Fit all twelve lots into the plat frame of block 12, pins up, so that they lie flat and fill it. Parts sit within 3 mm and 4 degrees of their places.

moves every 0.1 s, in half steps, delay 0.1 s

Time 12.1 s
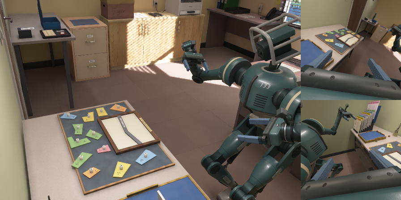C528 R572629584519535408405485474110e591672665 L594632449427537557559493581110e674673434

hold
R500496500 L500496500
R500486500e500486500 L500486500e500486500
R500472500e502472499 L500472500e501470502
R500460500e500460500 L500458500e500460500
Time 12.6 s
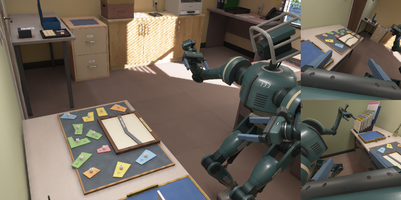C528 R572627584519535408405485474110e591671665 L594630448427537557559492581110e674671434

R500450500e496452502 L500450500e496454497
R500448500e495448503 L500448500e498452496
R500456500e498456501 L500456500e499456498
R500462500e500462500 L500462500e500462500
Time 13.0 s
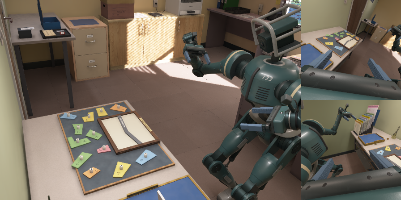C528 R572616584519535408405485474110e591660666 L594619449427537557559493581110e674661434

R500466500e502464499 L500466500e501464502
R500462500e502462499 L500462500e501462502
R500458500e500460500 L500460500e500458500
R500460500e500460500 L500460500e500460500
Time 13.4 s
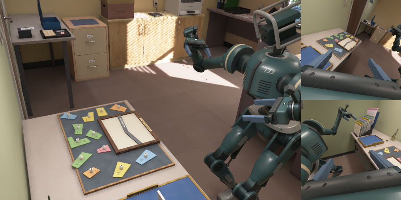C528 R572607584519535408405485474110e591652666 L594610449427537557559493581110e674652434

R500462500e500462500 L500462500e500462500
R500462500e500462500 L500462500e500462500
R500468500e504468498 L500468500e504466503
R500482500e504480495 L500480500e505476504
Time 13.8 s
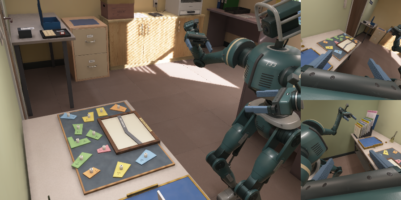C528 R572598584519535408405485474110e591641666 L594601449427537557559493581110e674642434

R500494500 L500494500
hold
hold
hold
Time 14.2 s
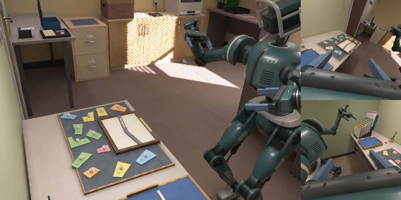C528 R572597584519535408405485474110e591641665 L594600449427537557559493581110e674641434

hold
B501499500
B505496500
B512492501
B519487501
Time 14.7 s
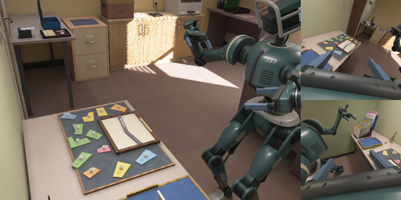C528 R570597585519535408405485474110e590640665 L592600449426537557559493581110e673641435

B526483501
B532479501
B537475502
B542471502
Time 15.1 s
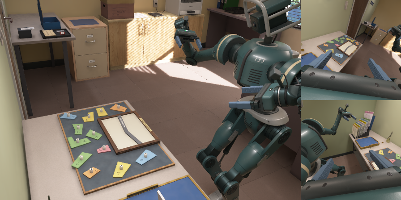C528 R555597586520535408405485474110e577640667 L578600451426537557558493581110e661641436

B546468502
B549467503
B551466503
B552464502
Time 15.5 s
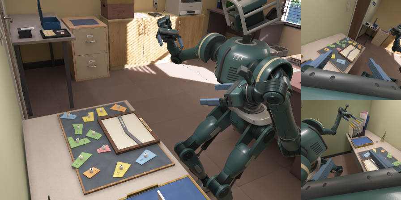C528 R530597589520535409405485473110e552640670 L554600454426537556558493581110e637641440

B553464502
B553464503
B551465503
B549467502
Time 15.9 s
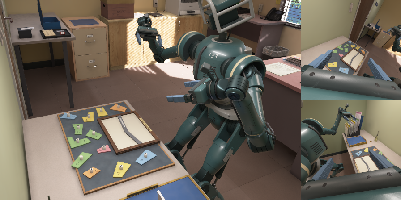C528 R501597593521535409405485472110e523640673 L526600457425537555557493582110e610641444

B546469502
B542471502
B537474502
B532478502
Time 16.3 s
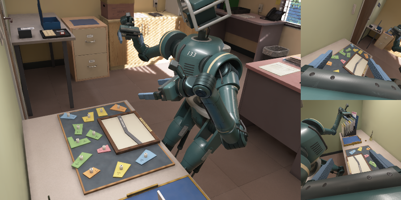C528 R477597595522535409405485472110e497640676 L503600460425537555557492582110e586641448

B526483501
B520487501
B513491501
B506496500
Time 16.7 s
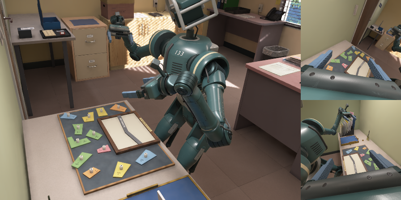C528 R464597596522535409405485471110e482640678 L490600461425537555556492582110e572641450

hold
hold
hold
hold
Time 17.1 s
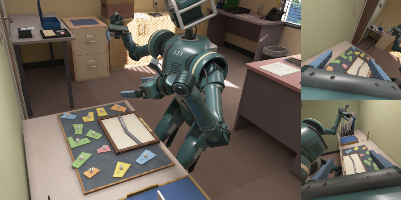C528 R464597596522535409405485471110e481640678 L490600462425537555556493582110e570641450

hold
hold
L495504498500498500460
L486512498501494497460
L474522497501488493460
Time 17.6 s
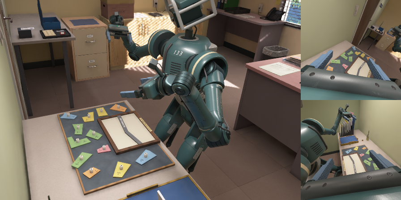C528 R463597597522535409405485471110e481640678 L488601461424537553555492583098e570641450

L463532494502484490460
L453544490502478490460
L446552487503472487460
L444554488503470485463
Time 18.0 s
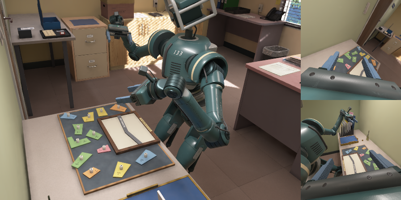C528 R463597597522535409405485471110e480640678 L480609460420542543542487590066e570642451

L444556488503468483500
L445558485503468483500e483510506
L450558485503468485500e478512509
L453560486503466483500e475510508
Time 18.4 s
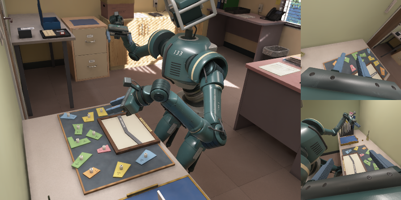C528 R463597597522535409405485471110e480640678 L467622457418552525518481597034e568644452

L457560486503466483500
L460560487503466483500
L462560488503466483500
L467560488503466483500
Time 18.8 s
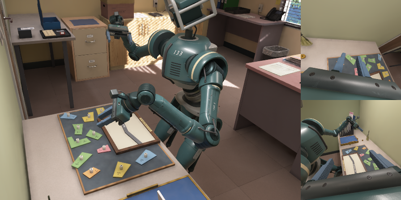C528 R463597597522535409405485471110e480640678 L458635454422562505489479597034e562646453

L470560490503466483500
L474560493503466483500
L479560495503466483500
L482556496501468484500
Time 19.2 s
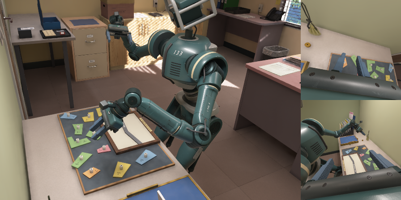C528 R463597597522535409405485471110e480640678 L451649452431572487462480590034e554648457

L484554499503470483500
L487554502503470485500
L491552505502470486500
L492550506502470486500
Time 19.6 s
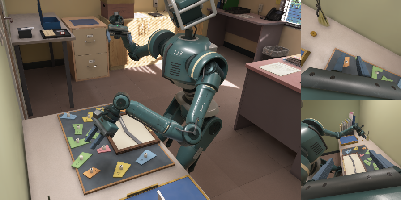C528 R463597597522535409405485471110e480640678 L448661452445579474439484578034e546650461

L493548508502472486500e471496513
L496546511503474487500e475486504
L498544510503474487500e477486503
L501542511503476487500e476488506
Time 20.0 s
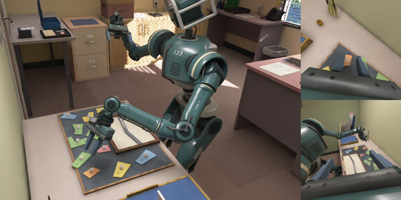C528 R463597597522535409405485471110e480640678 L447671454461585465423490563034e540650464

L499540512504480489500e477488507
L499538512502482490500e479488506
L501538511502482490500e479486504
L499536512503484492500e482488505
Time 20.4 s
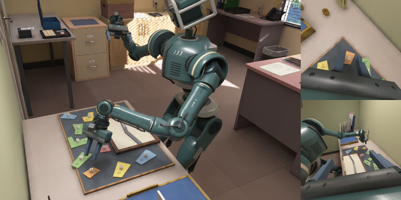C528 R463597597522535409405485471110e481640678 L447680456474588461413496549034e534647466

L499534512502488495500e484490504
L500532509500490496500e487490502
L501530506500492496500e489490501
L500526504501494497500e494492501
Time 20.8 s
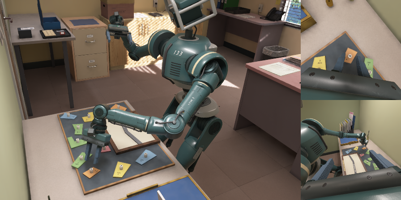C528 R463597597522535409405485471110e480640678 L447688458482590459409500541034e531644466

L502522504e497494499
L501512502e498494496
L500508500e498494496
hold
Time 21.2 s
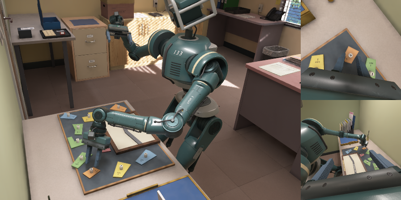C528 R463597597522535409405485471110e481640678 L447692459483590459408500539034e530643466

hold
hold
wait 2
L499510498
L499520494500500500497
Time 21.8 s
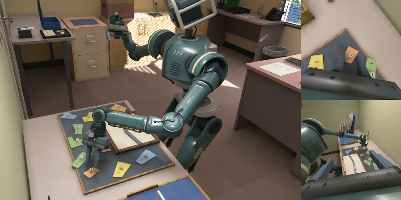C528 R463597597522535409405485471110e481640678 L447693459483590460408500539034e530642466

L499526494
L497526495500500500497
L496520497
L499512498
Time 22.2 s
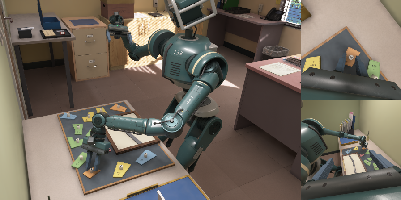C528 R463597597522535409405485471110e481640678 L446698458483590460408501539028e529644467

L499506498
hold
hold
L500498500500500500479
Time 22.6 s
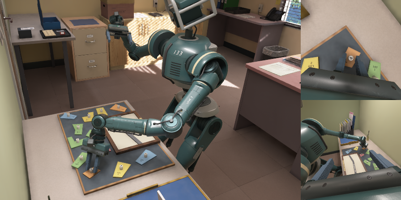C528 R463597597522535409405485471110e481640678 L446699457483590460408501539028e529644468

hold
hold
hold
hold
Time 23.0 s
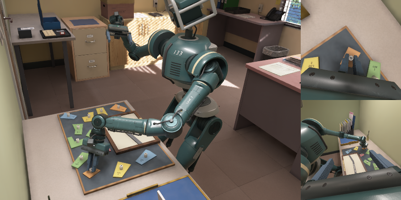C528 R463597597522535409405485471110e481640678 L446699457483590460408501539014e529644468

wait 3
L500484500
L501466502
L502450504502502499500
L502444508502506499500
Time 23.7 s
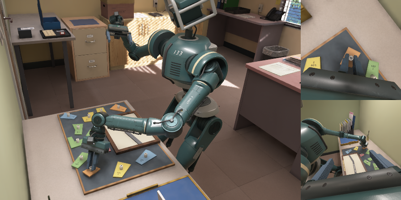C528 R463597597522535409405485471110e481640678 L446695457483590460408501539014e529643467

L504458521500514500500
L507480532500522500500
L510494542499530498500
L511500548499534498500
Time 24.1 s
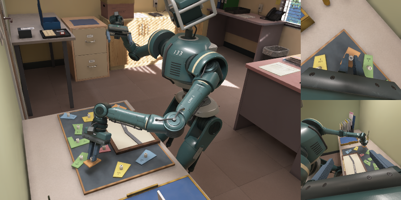C528 R463597597522535409405485471110e481640678 L448686463478590462414501551014e532641463

L511502553502536499500
L511502553502536499500
L510500551499536498500
L510500551499536498500
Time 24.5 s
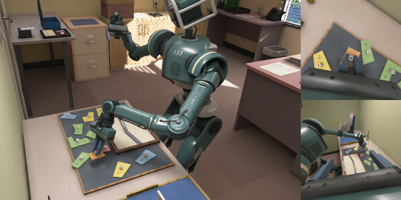C528 R463597597522535409405485471110e481640678 L450687473471590469429501570013e535642462

L510500551500536500500
L513500552500536500500
L513500552499536498500
L510500551499536498500
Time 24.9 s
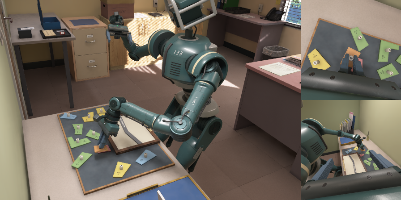C528 R463597597522535409405485471110e481640678 L452686485463590477451502587013e538642460

L510500551501536497500
L510500551502534499500
L512500550500534500500
L513502552500536500500
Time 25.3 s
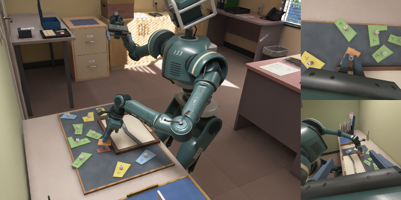C528 R463597597522535409405485471110e481640678 L455686496460591488477503597013e538642460

L511500553499536498500
L511500553499536498500
L510500551500536500500
L510500551500536500500
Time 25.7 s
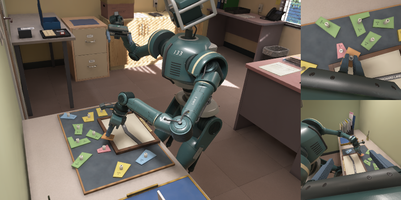C528 R463597597522535409405485471110e481640678 L458686508458591499505503600013e538642460

L510500551500536500500
L511500553500536500500
L511498553500536500500
L513500552498536501500
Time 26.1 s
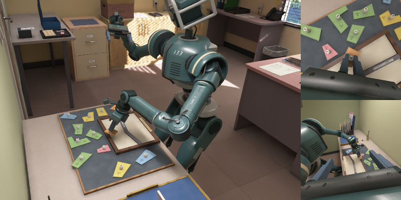C528 R463597597522535409405485471110e481640678 L460687519460591510532504595013e536642461

L512500550498536501500
L511500553499536498500
L510500551499534498500
L511502548500534500500
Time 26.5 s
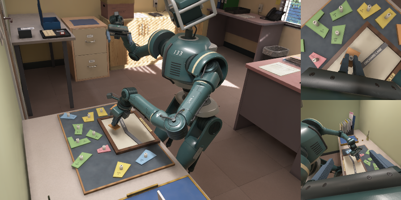C528 R463597597522535409405485471110e481640678 L463686531464591520557505582013e532642464

L509508540500528500500
L507514532500522500500
L505518518500514500500
L502518508
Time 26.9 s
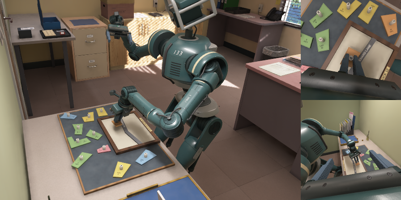C528 R463597597522535409405485471110e481640678 L465688540469591527574505567013e529643467

L501516502
L500510500
hold
L500502500
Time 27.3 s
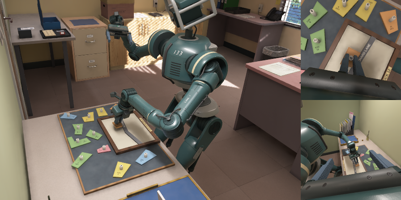C528 R463597597522535409405485471110e481640678 L465691541470591528575505566013e529644468

hold
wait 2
L502504499
L503510501498502501500
L503510501
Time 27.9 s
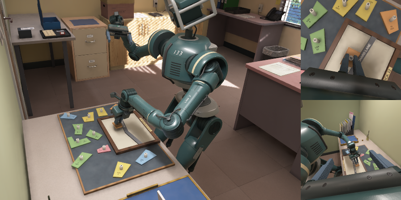C528 R463597597522535409405485471110e481640678 L465692541470591528575505566013e529644468

L503508501
L502508499
L500508500
L500504500
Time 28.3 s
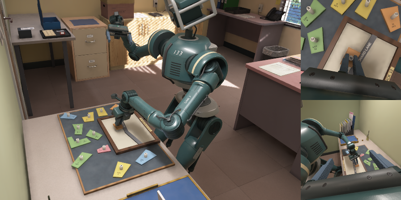C528 R463597597522535409405485471110e481640678 L466694541470591527576506565013e530645468

hold
L503500501
L503502501
L500504500502500499500
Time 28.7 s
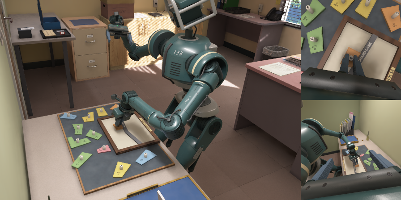C528 R463597597522535409405485471110e481640678 L466695541470591527576506565013e530645468

L500506500504500498500
L499506498506500499500
L499506498510500497500
hold
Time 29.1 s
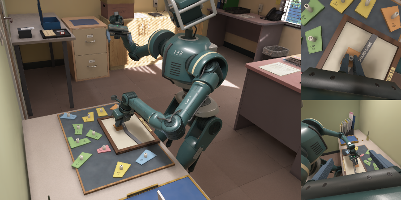C528 R463597597522535409405485471110e481640678 L466696541470591530576503565013e531646467

hold
hold
L499502498498500501510
hold
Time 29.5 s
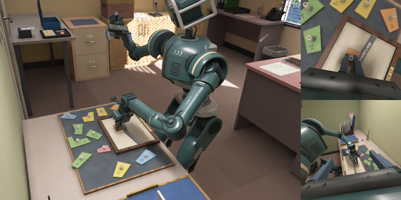C528 R463597597522535409405485471110e481640678 L466696541471590533576500565013e532646467

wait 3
L500500500
hold
hold
L501488502
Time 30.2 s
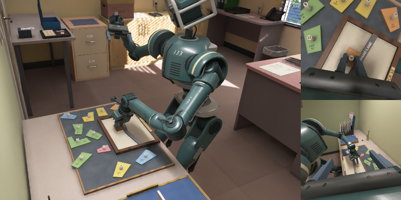C528 R463597597522535409405485471110e481640678 L466696541471590532576501565023e532646467

L502474499
L504468494500502500500
L511472486501504497510e503478480
L525482465499510498500
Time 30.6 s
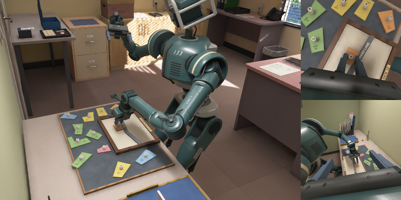C528 R463597597522535409405485471110e481640678 L467691540471590533576501565023e532644466

L539494444499518498500
L550500427499524498500
L558500416497526499500
L561500413497526499500
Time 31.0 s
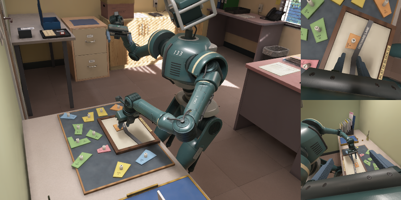C528 R463597597522535409405485471110e480640678 L476690527477591535585501553033e541639457

L560500411498526496500
L562500410498528496500
L563500412497528499500
L561500413497528499500
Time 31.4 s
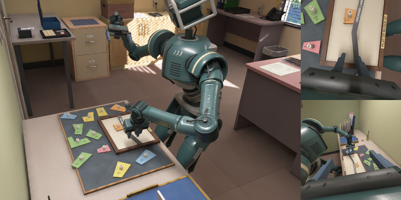C528 R463597597522535409405485471110e480640678 L490689507486592537594500534033e559632447

L559500414496526497500
L552504426496524497500
L541506443497520499500
L524510463499512498500
